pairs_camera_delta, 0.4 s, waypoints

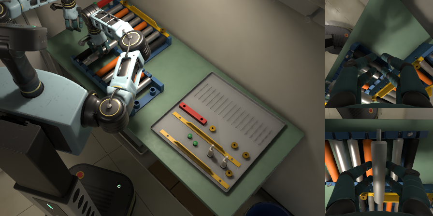R -285 -259 1498, 0 54 84, -71 -59 38, 22, tips 19 -19 130, 19 20 130, -19 19 130, -19 -19 130. L -408 -383 1542, 0 53 85, 14 -84 52, 9, tips 19 13 131, 19 -12 131, -19 -12 131, -19 12 131. Base. Camera 1264, 0 -53 -85

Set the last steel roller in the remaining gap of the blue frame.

R: position x=-14 y=+20 z=+42 rotation rx=+0.7 ry=-0.4 rz=+0.2 grip=-15 thumb thumb_x=+0 thumb_y=+26 thumb_z=-13 index index_x=+0 index_y=-42 index_z=-28 middle middle_x=+0 middle_y=-41 middle_z=-27 ring ring_x=+0 ring_y=+40 ring_z=-26 | L: position x=+1 y=+0 z=+0 rotation rx=+0.0 ry=-0.1 rz=+0.1 grip=+1 thumb thumb_x=+0 thumb_y=+0 thumb_z=+0 index index_x=+0 index_y=+0 index_z=+0 middle middle_x=+0 middle_y=+0 middle_z=+0 ring ring_x=+0 ring_y=+0 ring_z=+0 | base forward=+0 left=+0 turn_left=+0.0
